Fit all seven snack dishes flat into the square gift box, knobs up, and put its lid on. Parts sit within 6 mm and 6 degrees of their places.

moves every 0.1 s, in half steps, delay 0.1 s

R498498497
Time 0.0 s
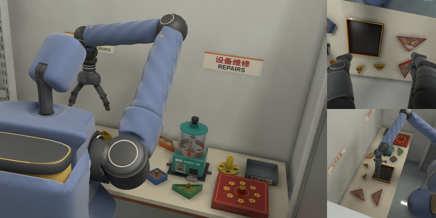C524 R424678645500600499401500515152t500408677i515590678m485590678e515567587

B500503498
B500512494
B501524488
R490498500 B502536481
B503546476
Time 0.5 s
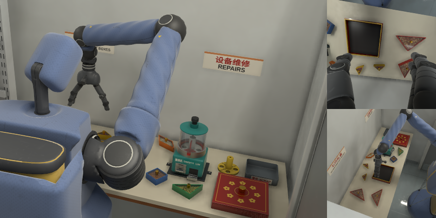C524 R422678647500600499402500518152t500408677i515590678m485590678e509567586

B503555472
B503561469
B504565467
B504566466
B504565466
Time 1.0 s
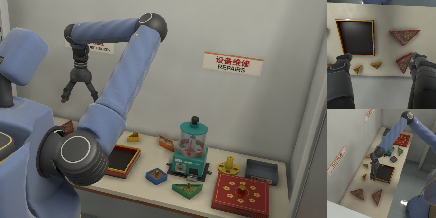C524 R412678653500600499404500528152t500408677i515590678m485590678e496567584

B504562468
B503556471
B502548476
B502539481
B502527486
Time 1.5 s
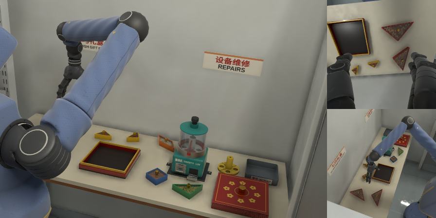C524 R402678661500600499408501539152t500408677i515590678m485590678e477567583

B501515492
hold
hold
hold
hold
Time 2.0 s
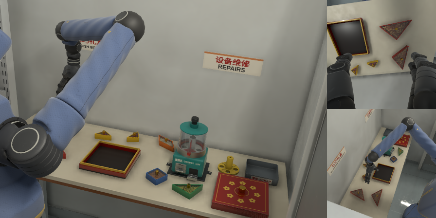C524 R402678662500600499408500540152t500408677i515590678m485590678e474567583

hold
R513504491t500504500i500496500m500496500
R540510476501500502500t500512500i500488500m500488500
R571518461502502503500
R591526449t500510499i500490499m500490499e591518452
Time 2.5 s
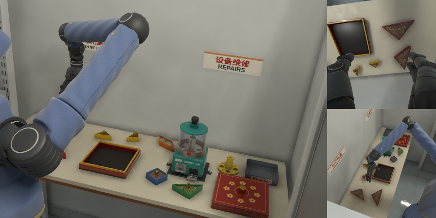C524 R410681658499600500409499540139t500418677i515580679m485580679e484569578

R604532443501502502500t500508499i500490499m500490499e597518443
R606532441501502502500t500507500i500489500m500489500e599522436
R607532440500502503500t500506500i500488500m500488500e597528433
R610532441t500506500i500487500m500487500e594530428
R610532441500502500500t500507500i500488500m500488500e588530424
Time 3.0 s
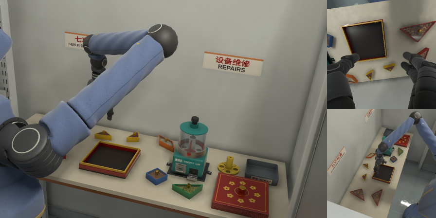C524 R436689644497600501409496542115t500428677i515566678m485566678e505573564

R610532441500502500500t500508500i500488500m500488500e585530419
R612530440501502502500t500508500i500488500m500488500e580532416
R610530441t500509500i500488500m500488500e577534412
R609532439500502500500t500509500i500488500m500488500e570538413
R610532441500502500500t500510500i500488500m500488500e565540409
